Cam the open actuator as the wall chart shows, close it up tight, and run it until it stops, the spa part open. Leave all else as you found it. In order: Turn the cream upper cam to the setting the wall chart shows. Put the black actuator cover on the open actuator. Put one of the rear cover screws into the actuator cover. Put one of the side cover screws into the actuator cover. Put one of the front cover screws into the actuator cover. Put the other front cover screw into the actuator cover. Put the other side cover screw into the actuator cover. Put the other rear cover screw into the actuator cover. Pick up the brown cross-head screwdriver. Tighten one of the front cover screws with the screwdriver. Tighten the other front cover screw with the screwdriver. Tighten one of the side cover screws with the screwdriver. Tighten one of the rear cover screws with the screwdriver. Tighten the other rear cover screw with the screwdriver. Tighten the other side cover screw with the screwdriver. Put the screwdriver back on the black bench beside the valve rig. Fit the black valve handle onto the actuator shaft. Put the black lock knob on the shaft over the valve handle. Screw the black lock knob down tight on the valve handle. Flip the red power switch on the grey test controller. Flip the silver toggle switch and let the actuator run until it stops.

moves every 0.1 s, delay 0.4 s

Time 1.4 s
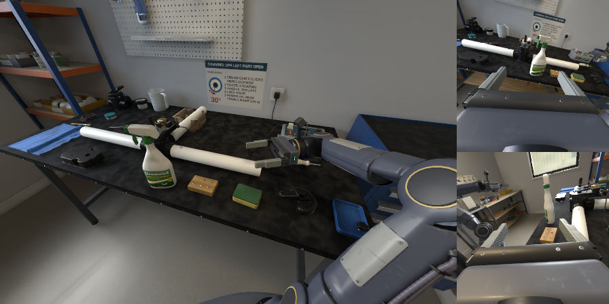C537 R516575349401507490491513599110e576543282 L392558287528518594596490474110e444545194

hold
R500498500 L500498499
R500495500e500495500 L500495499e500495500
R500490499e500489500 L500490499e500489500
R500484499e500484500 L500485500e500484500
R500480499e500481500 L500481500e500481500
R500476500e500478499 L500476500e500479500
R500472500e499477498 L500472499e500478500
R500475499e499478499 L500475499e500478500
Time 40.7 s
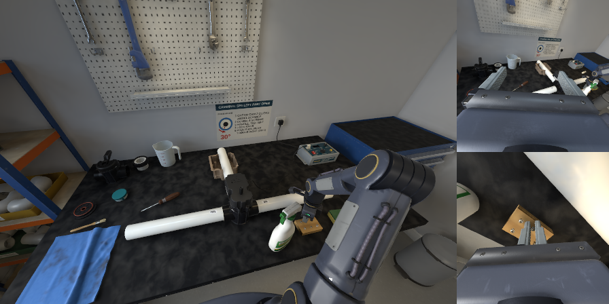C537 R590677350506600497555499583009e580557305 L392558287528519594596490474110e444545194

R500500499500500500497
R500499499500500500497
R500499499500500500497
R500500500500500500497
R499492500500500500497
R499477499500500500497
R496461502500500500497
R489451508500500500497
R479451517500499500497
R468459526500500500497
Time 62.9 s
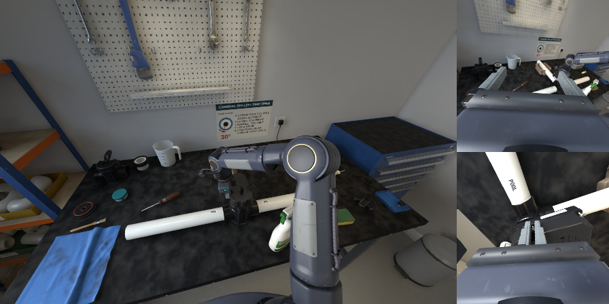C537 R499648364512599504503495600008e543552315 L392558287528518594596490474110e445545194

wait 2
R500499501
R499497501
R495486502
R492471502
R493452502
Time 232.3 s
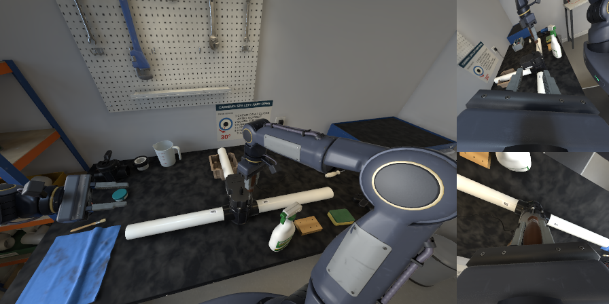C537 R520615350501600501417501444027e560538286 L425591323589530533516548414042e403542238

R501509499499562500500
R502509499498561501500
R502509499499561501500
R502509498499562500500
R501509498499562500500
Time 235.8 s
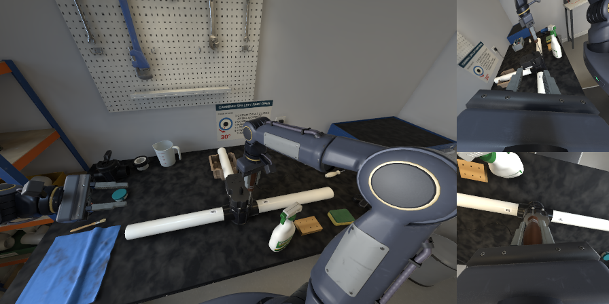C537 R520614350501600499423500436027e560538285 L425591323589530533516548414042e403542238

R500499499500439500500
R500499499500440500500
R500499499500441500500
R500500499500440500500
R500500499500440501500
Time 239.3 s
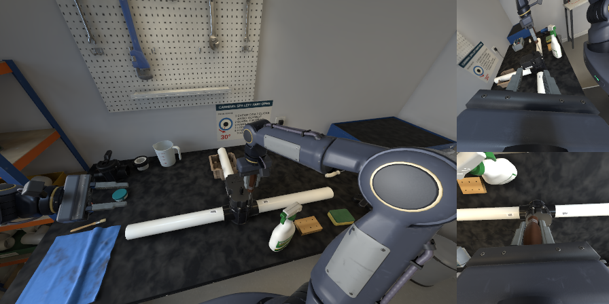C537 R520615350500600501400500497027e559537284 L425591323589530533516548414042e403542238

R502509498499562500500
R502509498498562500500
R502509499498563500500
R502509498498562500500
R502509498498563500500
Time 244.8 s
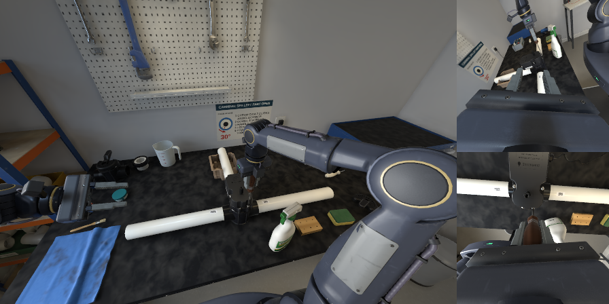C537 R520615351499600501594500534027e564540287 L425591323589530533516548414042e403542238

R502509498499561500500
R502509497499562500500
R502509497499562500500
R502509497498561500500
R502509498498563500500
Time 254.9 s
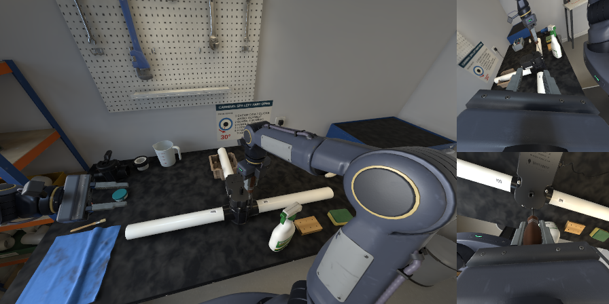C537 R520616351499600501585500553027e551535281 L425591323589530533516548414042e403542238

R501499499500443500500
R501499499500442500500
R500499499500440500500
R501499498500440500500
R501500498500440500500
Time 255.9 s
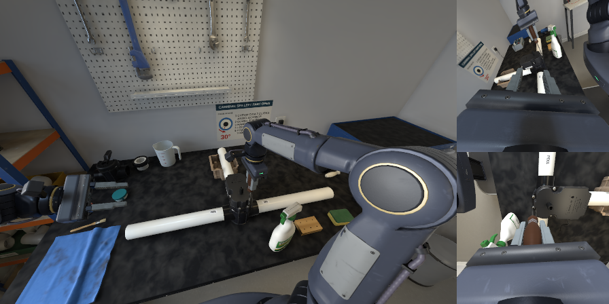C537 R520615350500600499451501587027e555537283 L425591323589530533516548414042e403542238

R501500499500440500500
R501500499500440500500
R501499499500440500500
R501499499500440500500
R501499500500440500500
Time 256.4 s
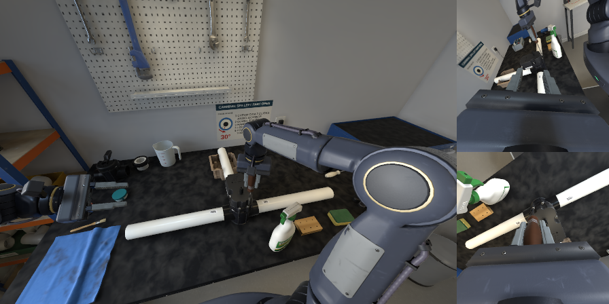C537 R520615350500600499400500508027e557537284 L425591323589530533516548414042e403542238

R501499500500440500500
R501500499500440500500
R501500499501440500500
R501499499501440500500
R500499499500440500500
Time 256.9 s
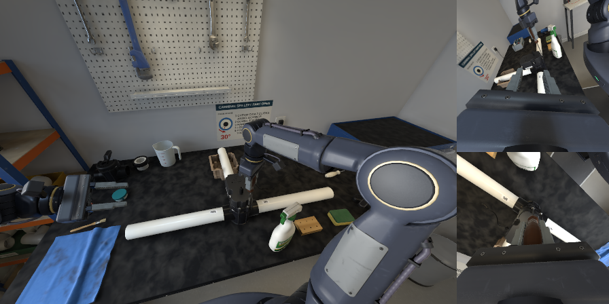C537 R520615350501600500456500410027e559538285 L425591323589530533516548414042e403542238

R500499500500440500500
R500499500500441500500
R501499499500440500500
R501499499500439500500
R500500499500440500500
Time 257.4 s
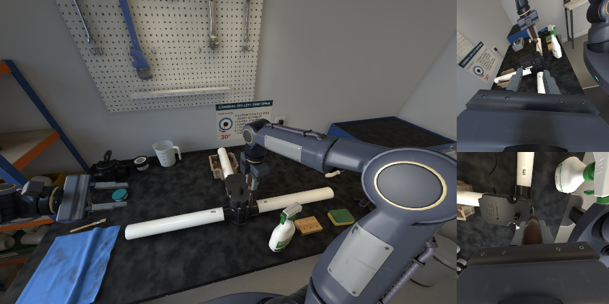C537 R520615350501600501550500414027e561539286 L425591323589530533516548414042e403542238

R500500499500443500500
R500499498500464500500
R500499499500485501500
R501499499
hold
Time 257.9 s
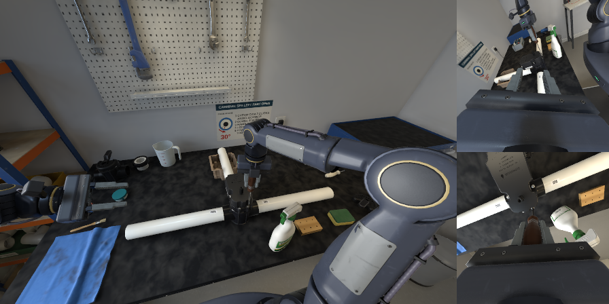C537 R520615351500600501599500514027e564540287 L425591323589530533516548414042e403542238

R501500499
R501504499500501499500
R501507499500505499500
R501508499500524499500
R502508499500546499500
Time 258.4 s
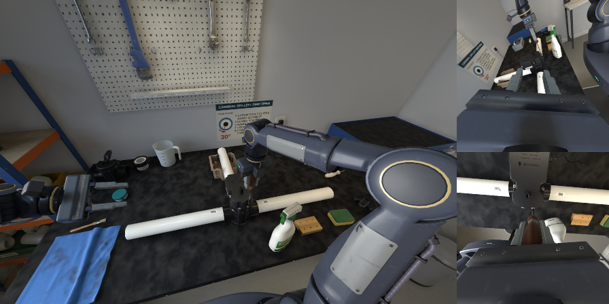C537 R520615351499600501593501536027e564540287 L425591323589530533516548414042e403542238

R502508499500560500500
R502509499499561500500
R502509498499562500500
R502509498499563500500
R502509497499563500500
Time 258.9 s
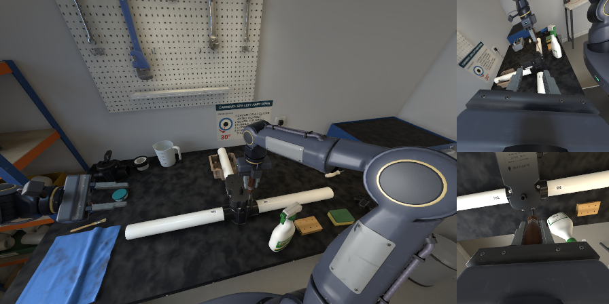C537 R520616351500600501600500504027e563540288 L425591323589530533516548414042e403542238

R502509497499562500500
R502509498499561500500
R502509498498561500500
R502508498498562500500e491498500
R502508498498562500500
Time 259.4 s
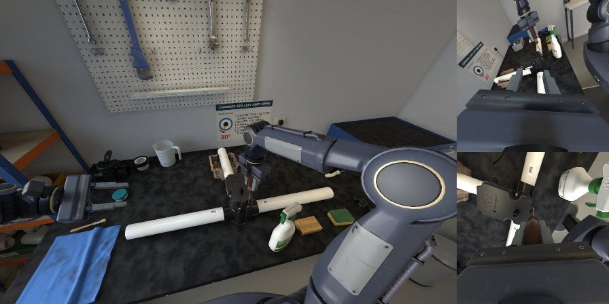C537 R520616351500600501549501413027e561539286 L425591323589530533516548414042e403542238

R502508497499561500500
R501508497499562500500
R501508498499562500500
R501508498498563500500
R502508498498562501500
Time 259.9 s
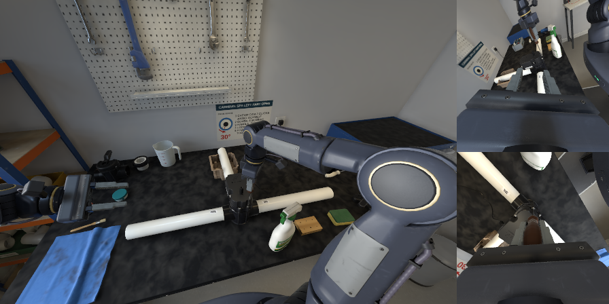C537 R520616351500600501447501415027e559538285 L425591323589530533516548414042e403542238

R502508498499561500500
R501508498499563500500
R501508498499561500500
R502508499499563500500
R502508499499562500500
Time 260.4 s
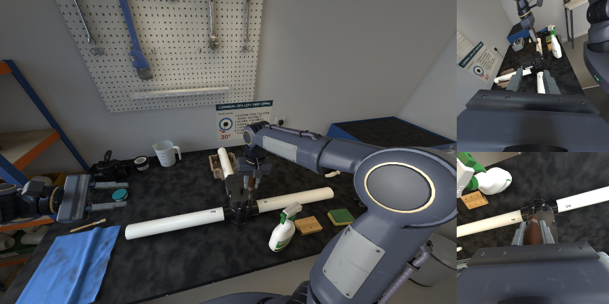C537 R520616350500600500400500507027e557537284 L425591323589530533516548414042e403542238

R502508499499562500500
R502508498499562500500
R502508498499562500500
R502508498499563500500
R502508498499562500500
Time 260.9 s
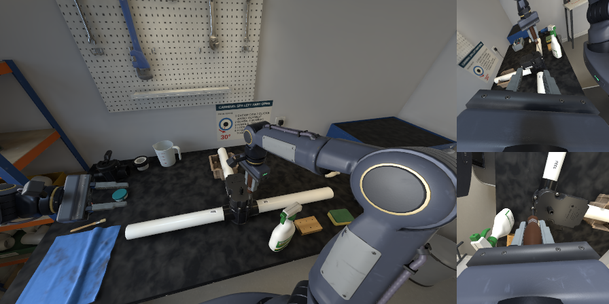C537 R520616351499600501461499592027e554536283 L425591323589530533516548414042e403542238

R502508498498557499500
R502508498498539499500
hold
R502508498499504500500
hold
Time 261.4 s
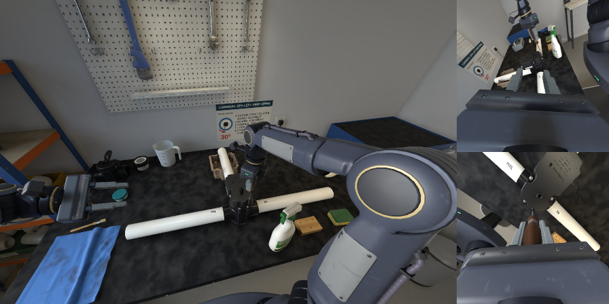C537 R520616351499600502563499578027e552535281 L425591323589530533516548414042e403542238

hold
R502502499
R501496500499496499500
R501495500499476499500
R501496499500454500500
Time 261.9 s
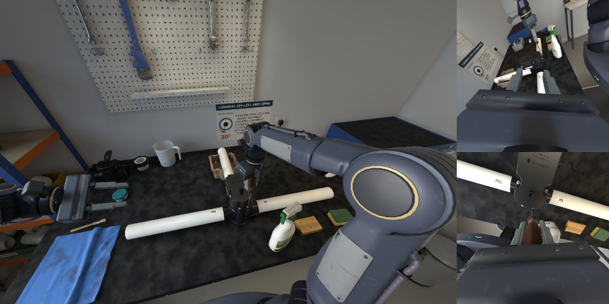C537 R520616351499600501585500552027e551535281 L425591323589530533516548414042e403542238

R501498498501442500500
R501499498501440500500
R500499499500439500500
R501499499499440500500
R501499499500440500500
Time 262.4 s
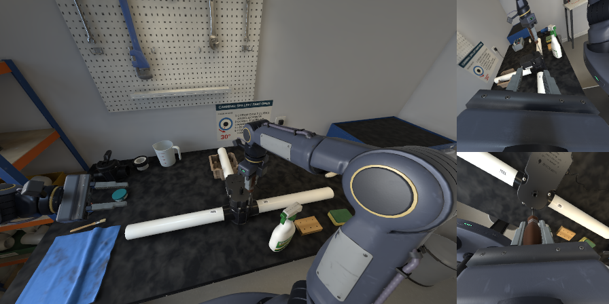C537 R520615351500600500564500577027e551536281 L425591323589530533516548414042e403542238

R501500499500439501500
R501500498500440500500
R501500499500439500500
R501499499500440500500
R501499499500439500500
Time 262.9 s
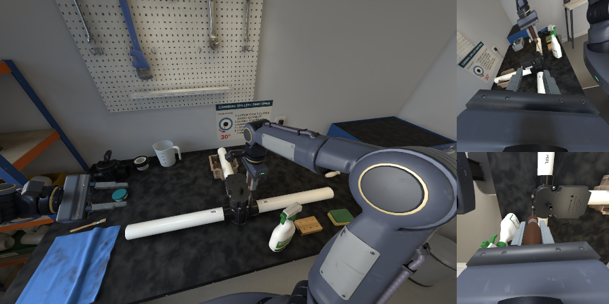C537 R520615350500600500462500592027e554536282 L425591323589530533516548414042e403542238

R501499499500440500500
R501500499500440500500
R501500499500440500500
R501500499500439500500
R501499499500440500500
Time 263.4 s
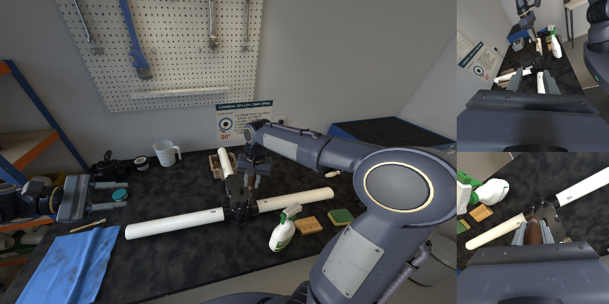C537 R520615350500600499400500498027e557537284 L425591323589530533516548414042e403542238

R501499499500440500500
R500499499501440500500
R500499499501440500500
R501499499500440500500
R501499500500440500500
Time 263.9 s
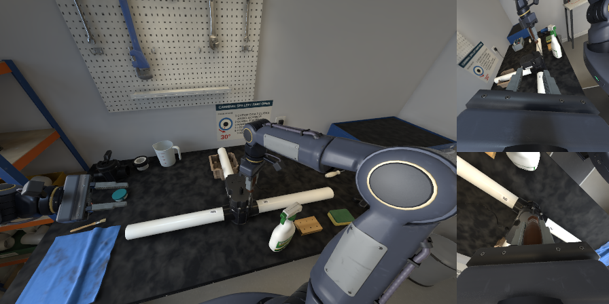C537 R520615350501600499446499416027e559538285 L425591323589530533516548414042e403542238

R501500500500439500500
R500500499500439500500
R500499499500440500500
R500499499500441500500
R501499499500440500500
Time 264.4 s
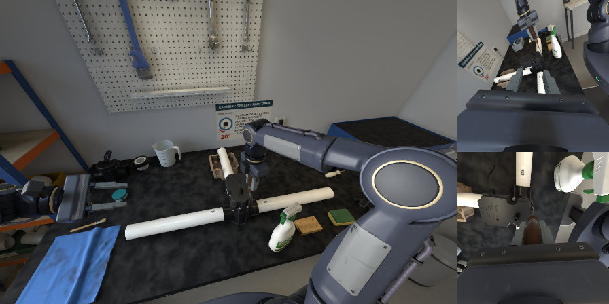C537 R520615351501600500549500413027e561539286 L425591323589530533516548414042e403542238

R500500499500443500500e501500500
R500499499500464501500
R500499499500485501500
hold
hold
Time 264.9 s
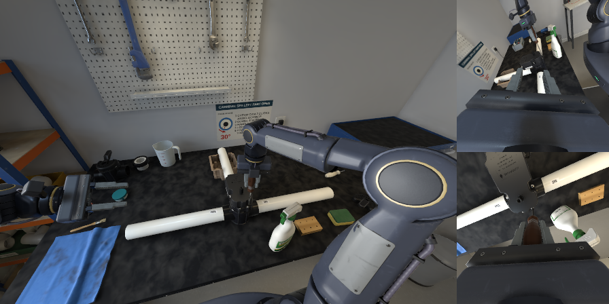C537 R520615351501600501600499503027e563540287 L425591323589530533516548414042e403542238

R500504498
R500509498500503500500
R501511499500523500500
R502511499500545499500
R502511499500557499500
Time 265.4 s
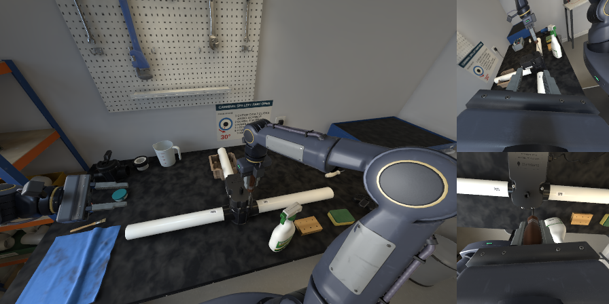C537 R520615351500600501594500535027e563539287 L425591323589530533516548414042e403542238

R502512498499560500500
R503512498499561500500
R503512498499562500500
R503512497498562500500
R502512497498558500500
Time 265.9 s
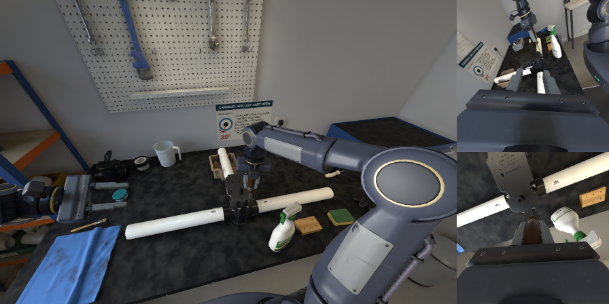C537 R520617351500600502599500484027e562539287 L425591323589530533516548414042e403542238

R502512497498536500500
hold
R503511498498505499500
R502511498498503499500
hold
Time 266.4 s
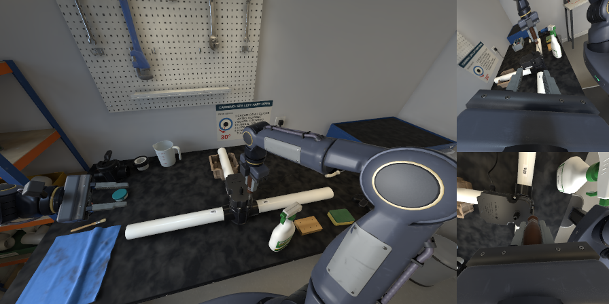C537 R520617351500600502535501407028e560538286 L425591323589530533516548414042e403542238

R503509498
R502496498499501500500
R501481499499498500500
R501465503500489500500
R502462507500479500500
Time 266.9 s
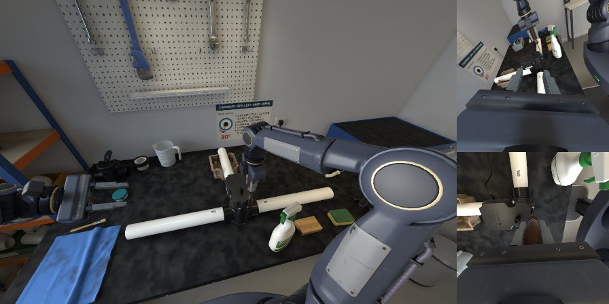C537 R520617351501600501524501403028e560538286 L425591323589530533516548414042e403542238

R503475514500464499500
R503491519500451499500
R504499523500444500500
R505500522500444500500
R505500521500443500500
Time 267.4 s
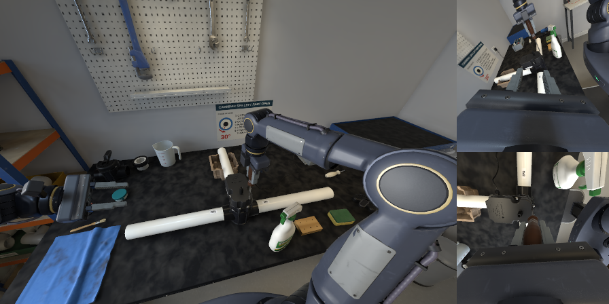C537 R520605352500600501538501408028e560538284 L425591323589530533516548414042e403542238

R504502519501445500500
R503509515501458500500
R502514510500476500500
R502515505500489500500
R501512501
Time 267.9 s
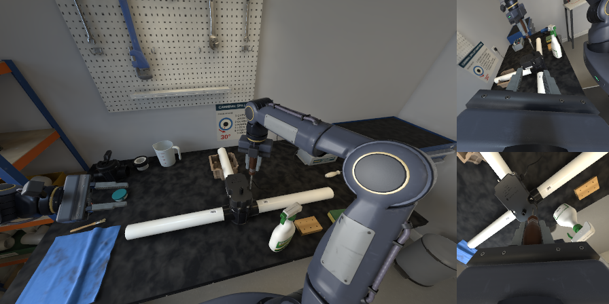C537 R522603363500600500598500478027e559541294 L425591323589530533516548414042e403542238

R501507498
hold
hold
hold
hold
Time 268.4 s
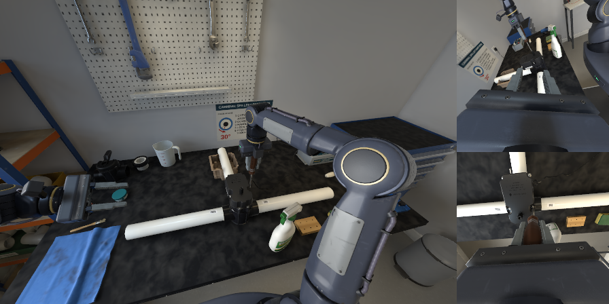C537 R523610368500600501598500521027e560544298 L425591323589530533516548414042e403542237

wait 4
R500505499500499500500
R500510499
R500512499
R501510499500504500500
R501508499500525500500
R501508499500547500500
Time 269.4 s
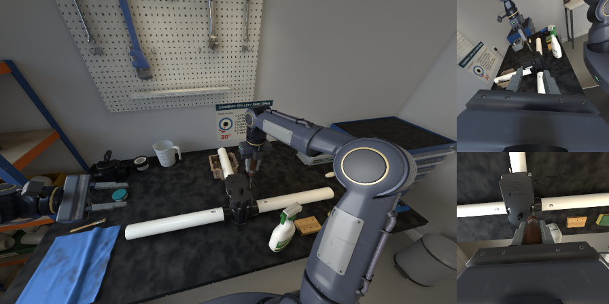C537 R523612368500600501598500521027e560544299 L425591323589530533516548414042e403542238

R501509499499558500500
R501509499499561501500
R501509498499563501500
R501509498500562500500e489497497
R501509498499563500500
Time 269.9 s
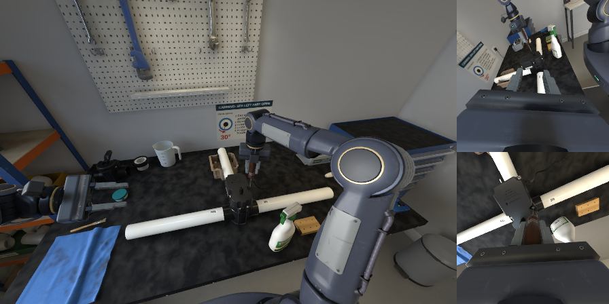C537 R523614368500600501598500478027e559544299 L425591323589530533516548414042e403542238

R501509498499563500500
R501509498499564500500
R501509498499562500500
R502509498499563501500
R502509498499562501500
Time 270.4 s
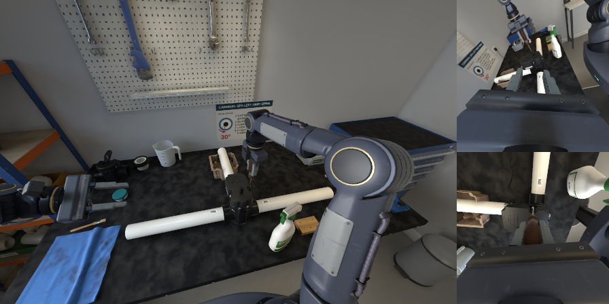C537 R523614368500600501524501403027e554542297 L425591323589530533516548414042e403542238

R501509498499563500500
R501509498498562500500
R501509498498563500500
R501509498499563501500
R501509498499563500500
